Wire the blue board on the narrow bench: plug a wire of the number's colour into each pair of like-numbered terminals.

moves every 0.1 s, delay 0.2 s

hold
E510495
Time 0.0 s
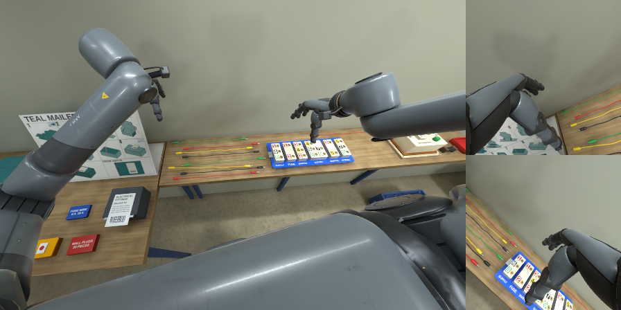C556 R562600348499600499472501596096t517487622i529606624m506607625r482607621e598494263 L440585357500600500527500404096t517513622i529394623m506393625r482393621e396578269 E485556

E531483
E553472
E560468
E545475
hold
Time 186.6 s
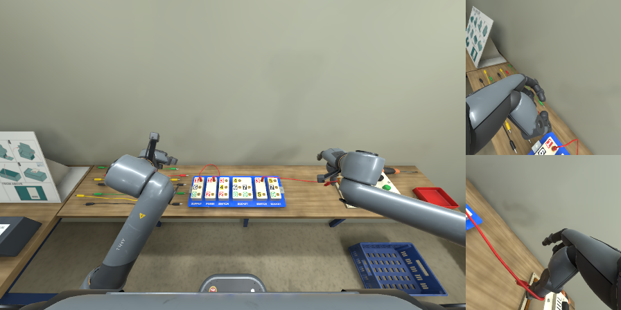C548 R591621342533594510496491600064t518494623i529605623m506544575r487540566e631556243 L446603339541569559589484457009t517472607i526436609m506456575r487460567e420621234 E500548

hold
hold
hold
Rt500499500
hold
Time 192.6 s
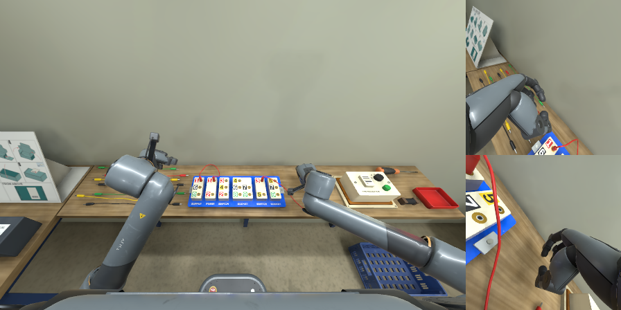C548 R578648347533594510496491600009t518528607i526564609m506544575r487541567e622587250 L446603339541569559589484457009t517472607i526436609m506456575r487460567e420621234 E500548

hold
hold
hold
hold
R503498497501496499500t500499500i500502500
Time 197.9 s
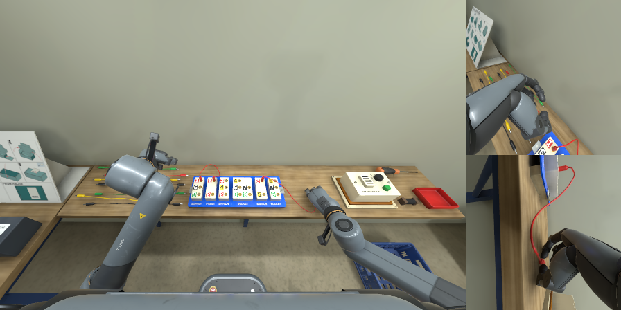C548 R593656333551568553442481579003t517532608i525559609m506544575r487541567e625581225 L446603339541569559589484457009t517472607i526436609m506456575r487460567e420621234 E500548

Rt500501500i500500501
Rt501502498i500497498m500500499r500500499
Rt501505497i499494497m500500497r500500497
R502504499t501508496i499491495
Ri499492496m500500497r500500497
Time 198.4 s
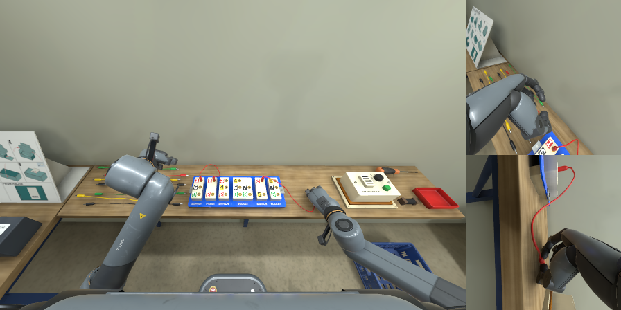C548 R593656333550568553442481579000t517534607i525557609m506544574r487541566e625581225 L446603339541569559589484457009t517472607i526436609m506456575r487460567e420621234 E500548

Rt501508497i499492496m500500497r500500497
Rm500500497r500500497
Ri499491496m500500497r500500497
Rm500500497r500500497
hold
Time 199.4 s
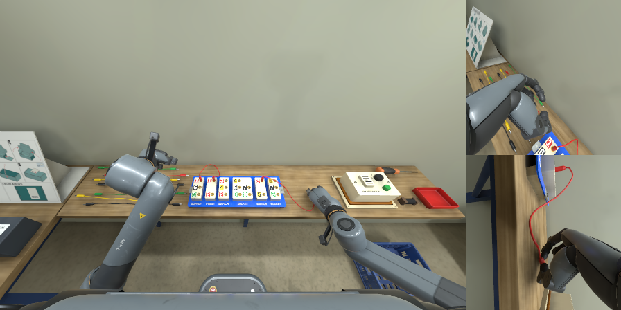C548 R593653332550568553442481579000t517535607i525556609m506544565r487542558e625579224 L446603340541569559589484457009t517472607i526436609m506456575r487460567e420621234 E500548

R497459501501501502500t503512494i499487492m500500498e509463506 L500499502500501500500
R492461501501505505500r500501499e506470506 L502499502
R485464501502510511500t503515492i499485489e503484502 L502500502500501500500
R480468502503513516500t503514493i499486490 L502500502500501500500
R477474502504515519500t503516491i499484488m500500501r500500501 L501499502500501500500
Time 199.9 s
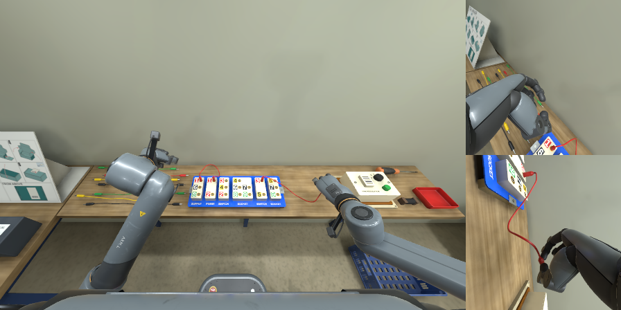C548 R591633332549571551447477582000t517535608i525556610m506545562r486543556e630562227 L447603340542569558588484456009t517472607i526436609m506456575r487460567e420621235 E500548

R476477502504517520500t503512494i499487491e497525499 L502499502500502500500
R476479502504517521500e494530503 L502499502
R479483501503514518500t503513493i499486490 L502499502500501500500
R485489500502509512500 L502500502500501500500
R490492500502506507500t502512494i499487491
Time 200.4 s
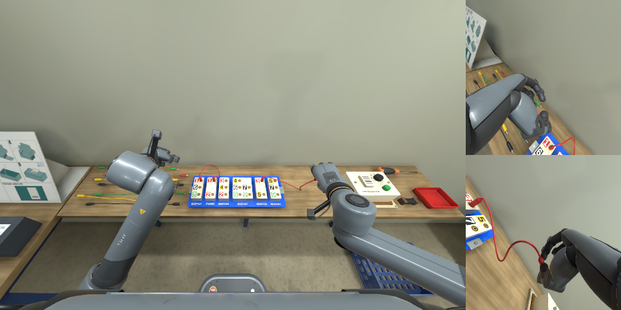C548 R578620333534584543484460590000t517535608i525556610m506545563r486543556e628570227 L448602342544569557587484453009t517472607i526436609m506456575r487460567e420621237 E500548

R493493501501506506500 L501500501500501500500
R491493501501505507500e488529497 L501499501
R490494501502505507500e468558482
R492494500502505506500e444577473 L500500501
R493493500501506506500e425577474 L501500500500501500500
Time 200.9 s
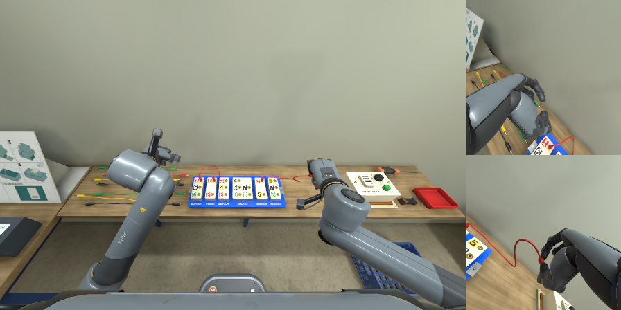C548 R572616333526587542501457590000t516535608i525556610m506545563r486543556e625582227 L448602342544569557586484452009t517472607i526436609m506456575r487460567e420621238 E500548

R493494499501506507500t503513493i499486490e418563482 L501500500
R492494500501506507500e424545491 L500500501500501500500
R492494501501506506500t503512494i499487491e434531498 L501500502
R491493501501505507500e446520503
R488491500502507510500e448515507 L502499502500501500500
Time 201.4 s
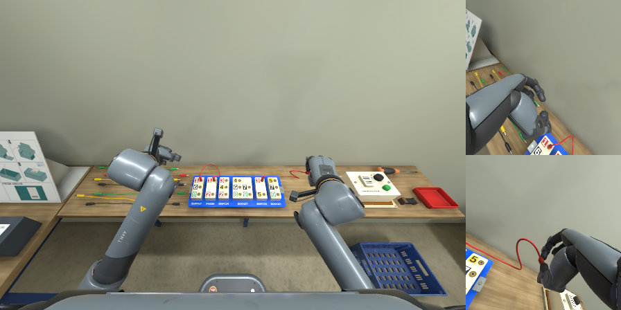C548 R568612333519589541516456588000t516535608i525556610m506545563r486543556e589616216 L449602343545569556586484451009t517472607i526436609m506456575r487460567e420621238 E500548

R483486500503512515500e451512514 L502499503500502500500
R477482501504516518500e468509522 L502499503500502500500
R474480502504517520500e486506528 L503499504500502500500
R473482501503516521500t503515493i499485489e493505531 L504499504500503500500
R470486501503516521500t504517491i499482487e493504531 L505498504500503500500
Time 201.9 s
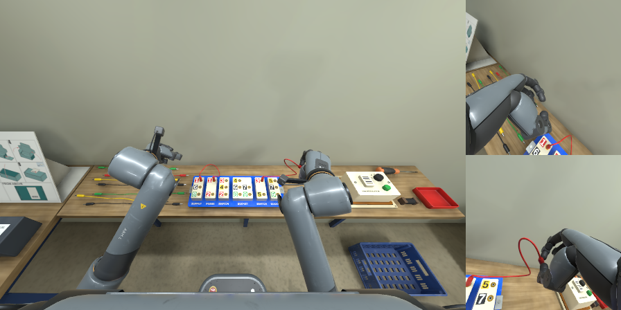C548 R559605333505590542545460580000t517535608i525556610m506545563r486543556e564624221 L450602344546570555584484449009t517472607i526436609m506456575r487460567e420621240 E500548

R466490501503515519500t504520489i499480484e492503530 L504498504500502500500
R462493501503514517500t504522487i498479482e484502524 L503499504500502500500
R460497501503513516500t505524485i498477480e474500516 L503499504500503500500
R459499501503511515500t505525484i498476479e477499515 L503499504500503500500
R460499501502511514500e487498520 L503499503500502499500
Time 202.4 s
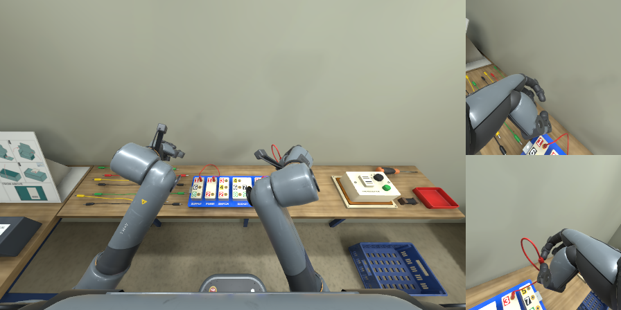C548 R540599333486586549576478561000t516535608i525556610m506545563r486543556e558626236 L452601346549570552582484445009t517472607i526436609m506456575r487460567e420621242 E500548

R461499502502511514500e491497525 L504499503500502499500
R461500502503511515500e491497525 L504498504500502500500
R460502502503511515500e490496524 L502499504500502500500
R460504502502511514500e490495522 L502499503500502500500
R461509503502510514500t508523486i498478481e491495519 L502499502
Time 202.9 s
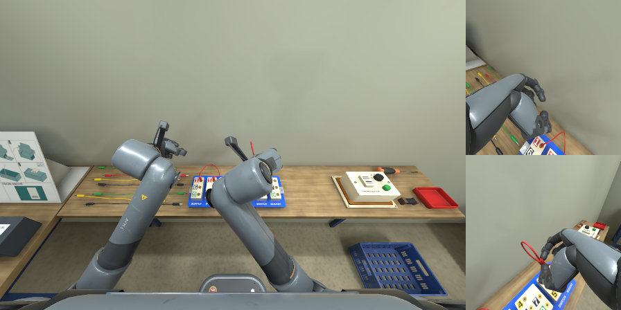C548 R518599334475578557591498542000t514535608i525555609m506545563r486543556e549625247 L454600348551570550579484442009t517472607i526436609m506456575r487460567e420620245 E500548

R466516504502509512500t509525484i498476479e496496515 L502499502500501500500
R472525506501507510500e504498512 L503499502500502500500
R480532508501504507500e513499510 L503499502
R488537508501502504500e515501504 L502499502500501500500
R493539508500501502500t508527482i498475480e512503496 L502499502500501500500
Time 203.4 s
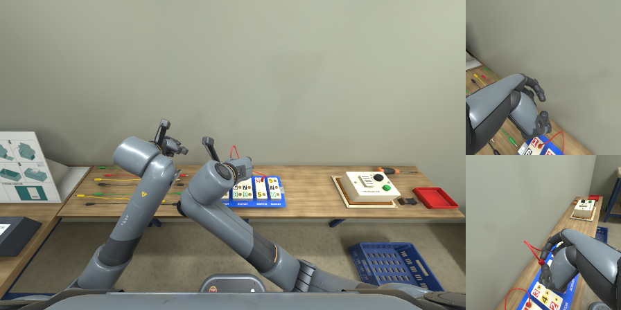C548 R500607336469571563595517527000t514535608i525555609m506545563r486543556e547623256 L455600349553570549578484439009t517472607i526436609m506456575r487460567e420620247 E500548

R495540508t508526483i498476481e509503492 L502499502500501500500
R496539508t508524485i498478483e508502492 L501500501500501500500
R497539507i498477482e508502493 L501500501
R498536505t511524485i498477480e509502497 L501500501500501500500
R499528503t511521487i498479483e509501501
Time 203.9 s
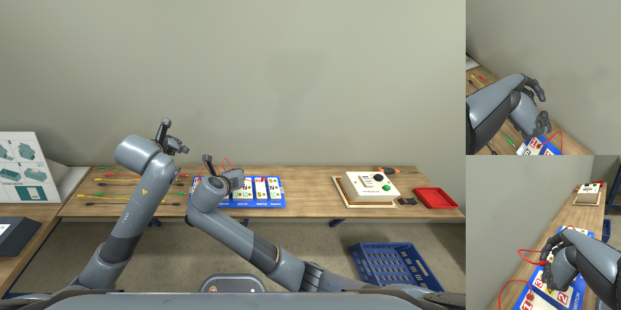C548 R496628341469570564595519525000t510539606i524552609m506545563r486543556e552624255 L456600350554570548577484438009t517472607i526436609m506456575r487460567e420620248 E500548

R500518502e507500502 L501499501
Rt513517491i499484488m500501499r500500499
Rt513513495i499489492m500501498
Rt513508498i500494495m500500499
Rt506504500i500498500
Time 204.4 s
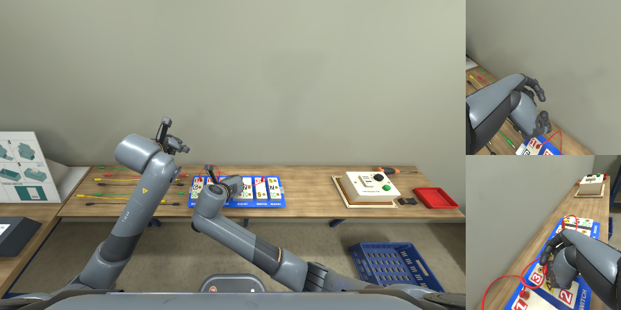C548 R495639342468570564595519526000t508549601i523540603m506546563r486543556e556624255 L456600351554570547576484437009t517472607i526436609m506456575r487460567e420620248 E500548

R500500500t506507498i500496498m500499501
Rt507510495i500494495r500500501
Rt507512492i499492492m500500501
Rt508514490i500490490
Rt508515489i499489489
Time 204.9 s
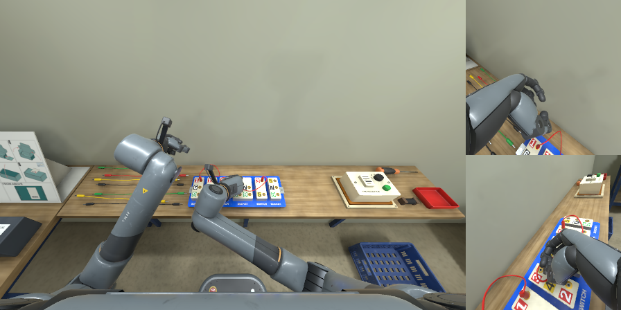C548 R495639342468570564595519526000t514553602i523538602m506545563r486543556e556624255 L457600351554570547576484437009t517472607i526436609m506456575r487460567e420620248 E500548

Rt508514490
hold
Ri499490491
hold
hold
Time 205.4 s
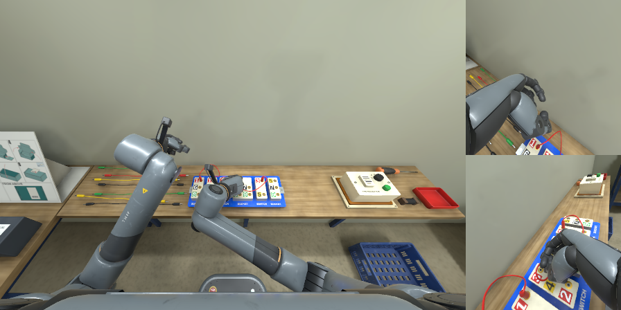C548 R495639342468570564595519526000t513556601i523537600m506545563r486543556e556624255 L457600351554570547576484437009t517472607i526436609m506456575r487460567e420620248 E500548

Rt504486506i501514508m500499502r500499502
Rt503486506i501515508m500499506r500498505
Rt503486506i501514507m500499508r500498507
Rm500500507r500498506
Rt502490504i501510505m500500505r500499504
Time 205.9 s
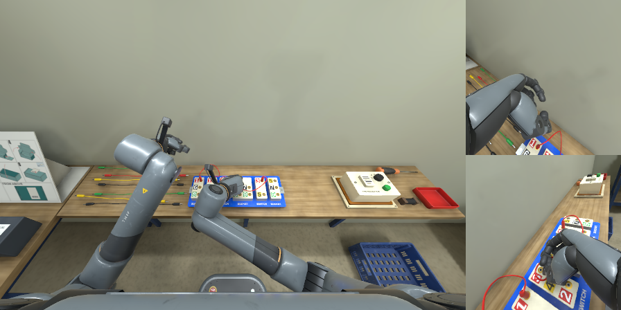C548 R495639342468570564595519526000t514551603i524542604m506544567r487542560e556624255 L457600351554570547576484437009t517472607i526436609m506456575r487460567e420620248 E500548

Rt501490504i501511505m500500503r500500503
Rr500500502
Rt500490504m500500502
Rt500490504i501510505
hold
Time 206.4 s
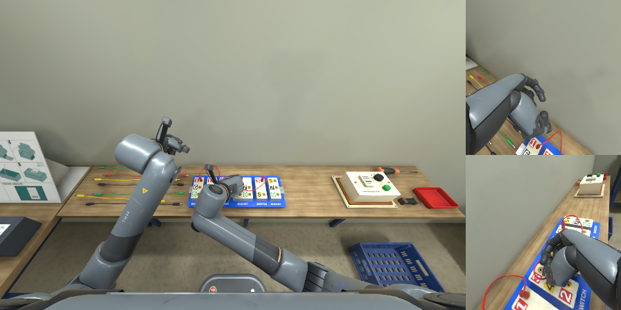C548 R495639342468570564595519526000t513549604i524544604m506544573r487540566e556624255 L457600351554570547576484437009t517472607i526436609m506456575r487460567e420620248 E500548

Rt501493502i501507503
Rt501503498i500498498m500500498r500500499
Rt503515491i499487491m500500497r500500497
Rt506523484i499480484m500500497
Rt506520485i499482485m500500497r500500497
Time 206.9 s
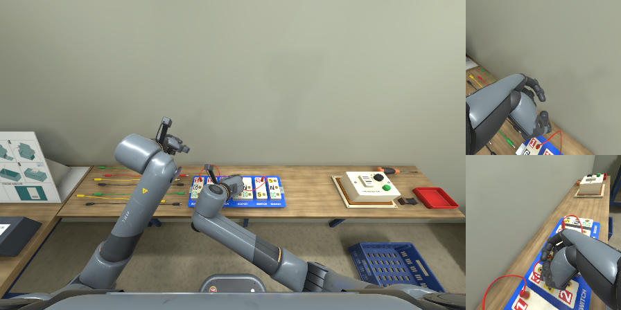C548 R495639342468570564595519526000t513542606i524551607m506544574r487540566e556624255 L457600351554570547576484437009t517472607i526436609m506456575r487460567e420620248 E500548

Rt505511492i499490493m500500497r500500497
Rt500488507i501514510m500500497r500500497
Rm500499500r500501500
Rt500489506m500499503r500500503
Rt501496501i500505502m500500503r500500503
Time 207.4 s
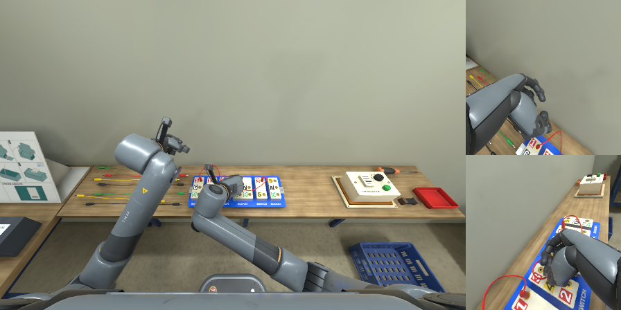C548 R495639342468570564595519526000t513549603i524544603m506544569r487540561e556624255 L457600351554570547576484437009t517472607i526436609m506456575r487460567e420620248 E500548

Rt501499500i500501500m500500499r500500499
Rt503511494i499490493m500500498r500501498
Rt506519488i499482487m500500497r500501498
Rt504515490i499486490m500500499r500500499
Rt502500498i500501498m500500502r500499502
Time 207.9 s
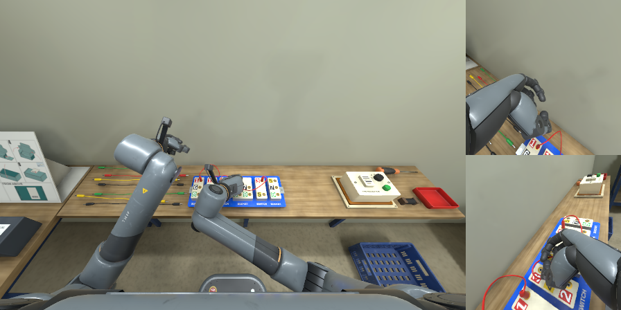C548 R495639342468570564595519526000t513545605i524549606m506544570r487541562e556624255 L457600351554570547576484437009t517472607i526436609m506456575r487460567e420620248 E500548

Rt500481506i502520506m500500505r500499505
Rt499475507i502524507m500500505
Rt499478506m500499503r500500503
Rt502489501m500500502
Rt502497500i500502501
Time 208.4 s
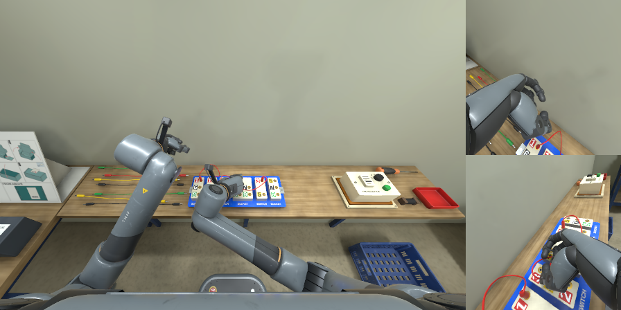C548 R495639342468570564595519526005t512531607i525563608m506544573r487540566e556624255 L457600351554570547576484437009t517472607i526436609m506456575r487460567e420620248 E500548

Rt503500500i500499501
Rt502501500
Rt502501500
Rt501501500i500499500
Rt501501500
hold
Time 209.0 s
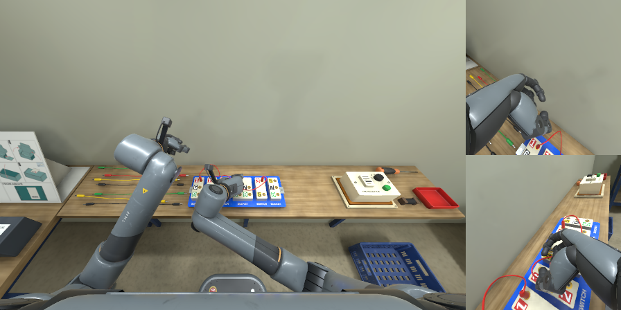C548 R495639342468570564595519526012t516526607i526566609m506544575r487540566e556624255 L457600351554570547576484437009t517472607i526436609m506456575r487460567e420620248 E500548

Rt501501500i500499500
Rt501501500
hold
hold
hold
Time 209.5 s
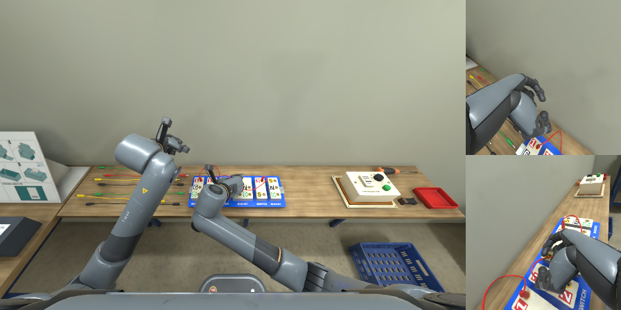C548 R495639342468570564595519526010t517527607i526565609m506544575r487540566e556624255 L457600351554570547576484437009t517472607i526436609m506456575r487460567e420620248 E500548

R502498496
R505496489
R507488484
R509476481
R508466482
R506461486e498499503
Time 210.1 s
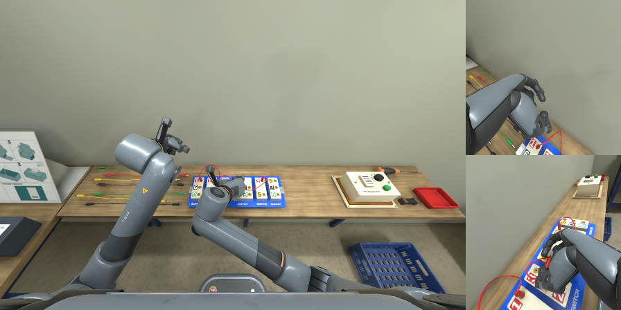C548 R497637338468570564595519526010t517528607i526565609m506544575r487540566e557625253 L457600351554570547576484437009t517472607i526436609m506456575r487460567e420620248 E500548

R506458490e496498508
R510458493500499500500e496498509
R518462497500498500500e502499508
R527469502500496499500e512499506
R536478507501495499500e523499501
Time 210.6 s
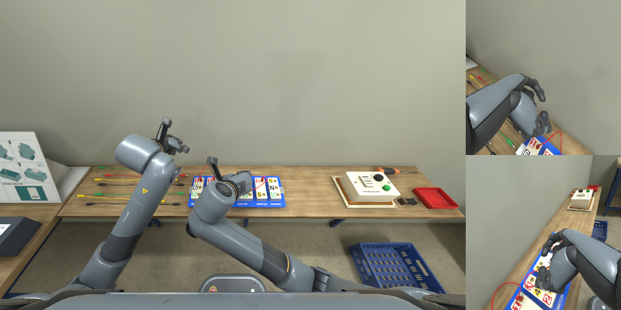C548 R502616331468570564594520526010t517528607i526565609m506544575r487540566e557625253 L457600351554570547576484437009t517472607i526436609m506456575r487460567e420620248 E500548

R541488511501494500500e531499495
R543496514501493500500e527501485
R543499515501493499500e520501478
R543499515501493499500
R543499515501493499500
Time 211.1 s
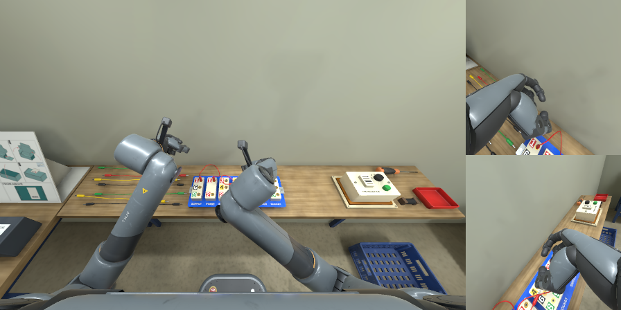C548 R520606335461569561591519536010t517528607i526565609m506544575r487540566e568624252 L456600351554570547576484437009t517472607i526436609m506456575r487460567e420620248 E500548

R543500516500493499500
R542500515500494499500e524494489
R537500513501494499500e521494490
R528499509501496500500e515495492
R517499505501498500500
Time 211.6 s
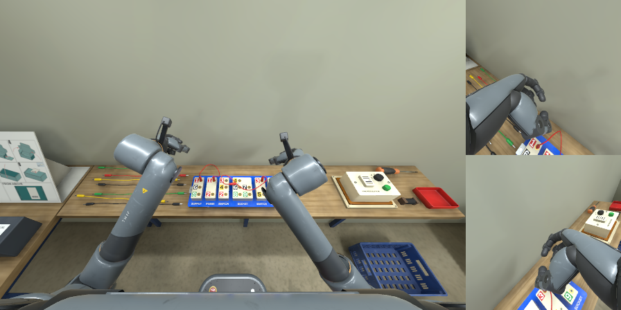C548 R543606344455570555586517548010t517528607i526565609m506544575r487540566e580623244 L456600351554570547576484437009t517472607i526436609m506456575r487460567e420620248 E500548

hold
R501500501
hold
hold
hold
